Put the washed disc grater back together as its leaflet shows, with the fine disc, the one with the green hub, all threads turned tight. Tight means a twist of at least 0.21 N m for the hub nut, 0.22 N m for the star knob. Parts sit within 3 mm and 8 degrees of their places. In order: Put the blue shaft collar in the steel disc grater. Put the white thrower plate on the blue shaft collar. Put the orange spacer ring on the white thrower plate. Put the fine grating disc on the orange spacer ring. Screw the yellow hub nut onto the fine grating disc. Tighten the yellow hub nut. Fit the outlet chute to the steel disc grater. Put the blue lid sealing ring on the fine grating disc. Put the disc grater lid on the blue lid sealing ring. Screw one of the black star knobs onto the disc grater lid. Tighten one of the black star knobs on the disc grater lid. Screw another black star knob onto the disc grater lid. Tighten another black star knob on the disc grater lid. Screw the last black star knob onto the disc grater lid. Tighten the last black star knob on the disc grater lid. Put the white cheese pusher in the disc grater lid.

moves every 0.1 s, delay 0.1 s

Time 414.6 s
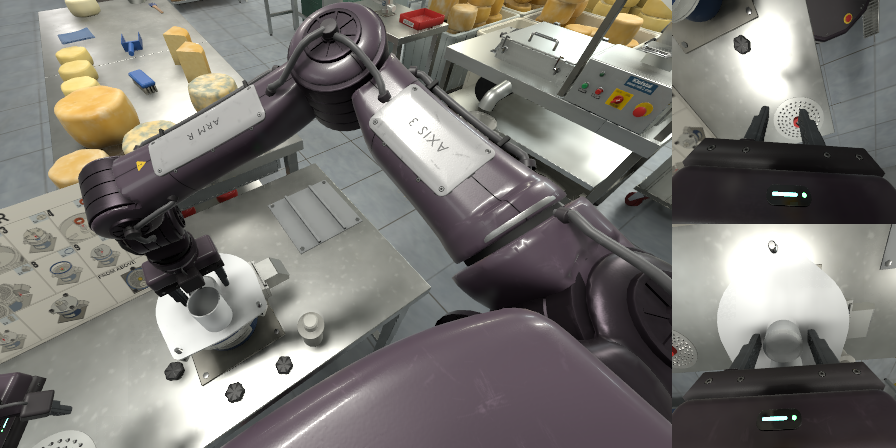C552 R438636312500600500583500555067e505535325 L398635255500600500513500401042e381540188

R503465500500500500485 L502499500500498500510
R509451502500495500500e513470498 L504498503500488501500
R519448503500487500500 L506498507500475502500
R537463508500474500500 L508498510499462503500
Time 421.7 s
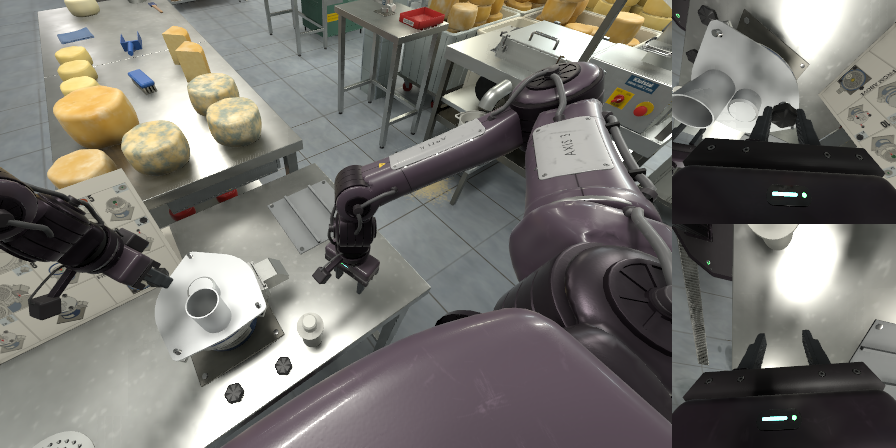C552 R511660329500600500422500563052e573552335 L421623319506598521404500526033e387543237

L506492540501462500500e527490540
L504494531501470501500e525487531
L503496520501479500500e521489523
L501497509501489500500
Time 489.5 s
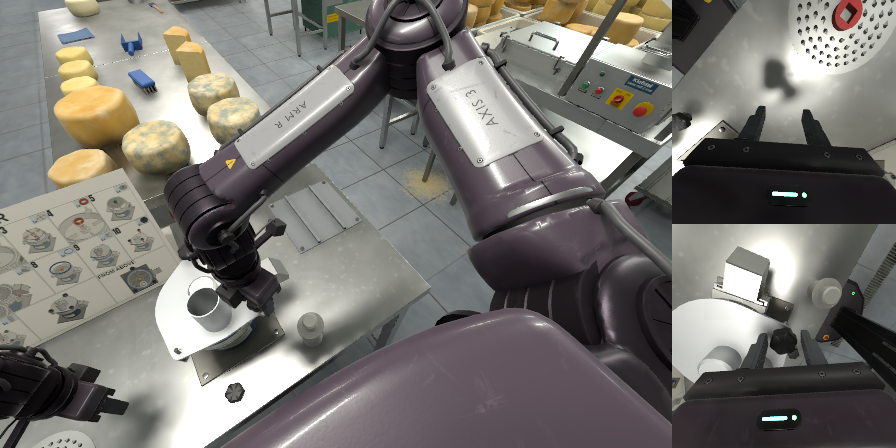C552 R465636305500600500594500467047e523529333 L396660266500600500402500517052e378556203

R501499500500443501500e495485493
R502499500501444500500
R502499500501444500500
R502500499500443500500e494487491
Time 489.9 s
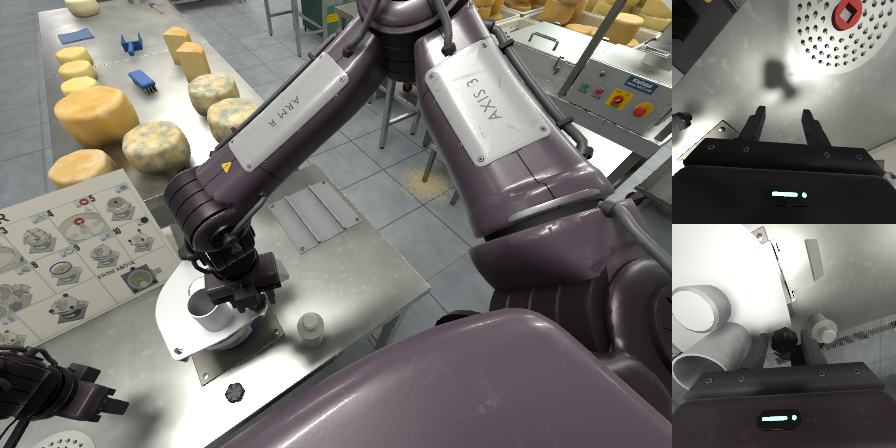C552 R465636305500600500587500550047e521523329 L396661266500600500401500517052e379556203

R501500500500443500500
R501499500500444500500
R501499500500444501500e494486490
R502499499500443501500e497493495
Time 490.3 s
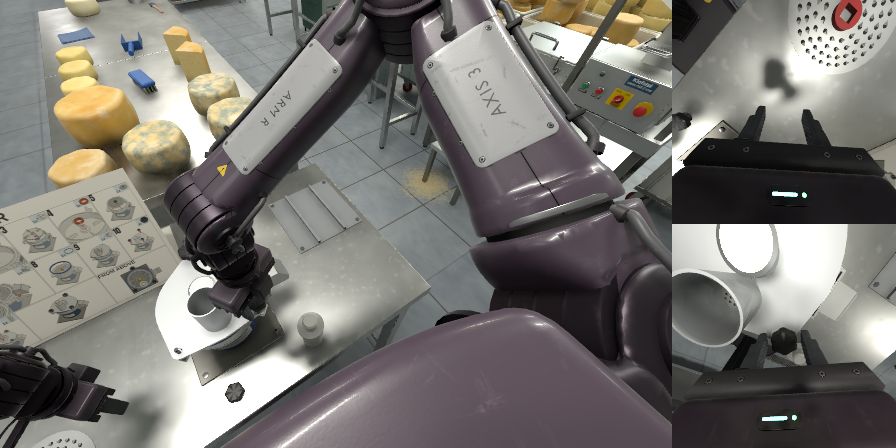C552 R465636305500600500519500598047e518516325 L396661266500600500401500517052e379556203

R502499500500443500500
R502500500500444500500e499502501
R501500500500444500500e500504503
R501500500500447500460e500504502
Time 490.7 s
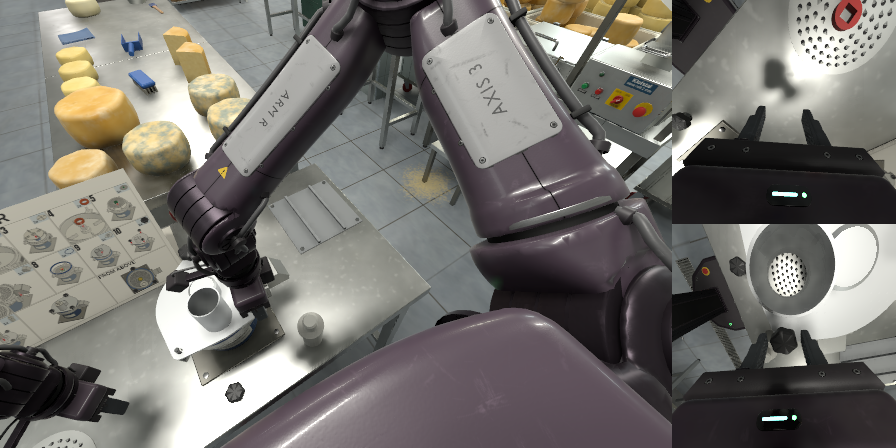C552 R465636306500600500438500579047e518516325 L396661266500600500401500517052e379556203

R501499499500467500460
R501499499500489500460
hold
R502500500500500500465
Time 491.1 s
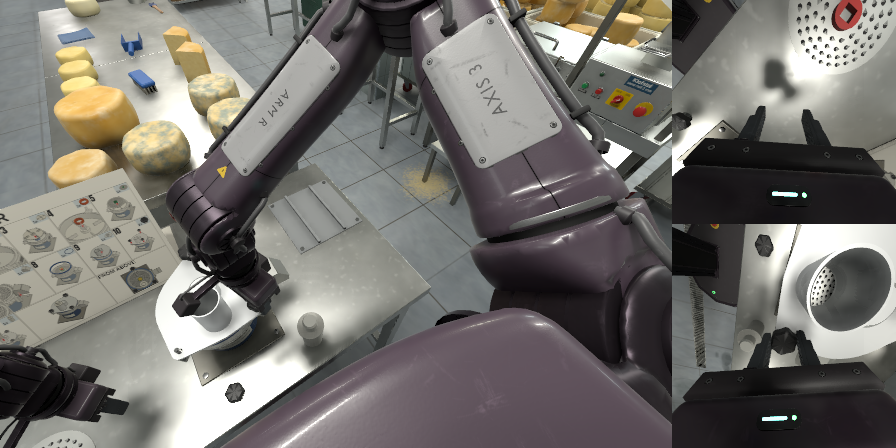C552 R465636306500600500418500557034e518516325 L396661266500600500402500517052e379556203

hold
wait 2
R501500500500524500500
R501500500500547500500
R501500500500555501500
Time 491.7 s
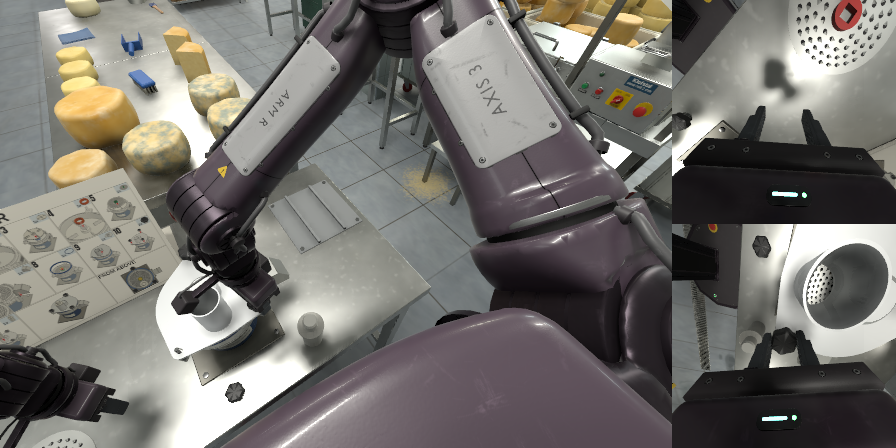C552 R465636306500600500434500575034e519519327 L396661266500600500401500517052e379556204

R501500500500556501500
R501500500500556500500e504514508
R501500500500556500500
R501500500500556500500
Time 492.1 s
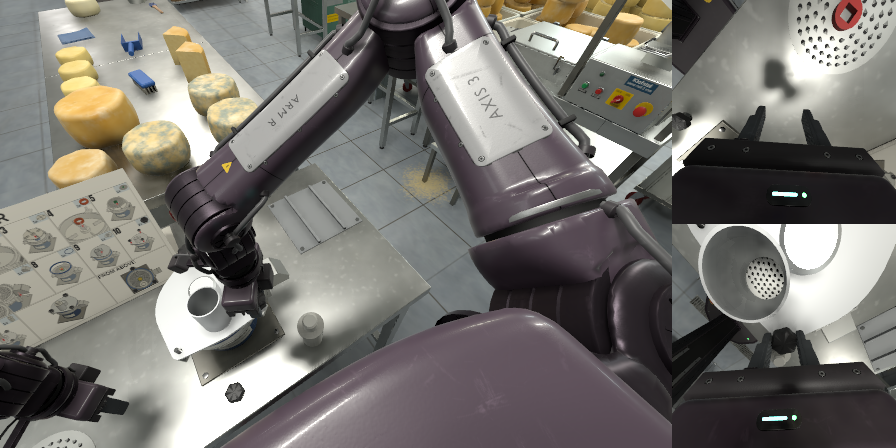C552 R465636306500600500512500599034e522525331 L396661266500600500402500517052e378556203

R501500499500556500500
R501500499500556500500e503513506
R501500499500556500500
R501500499500556500500
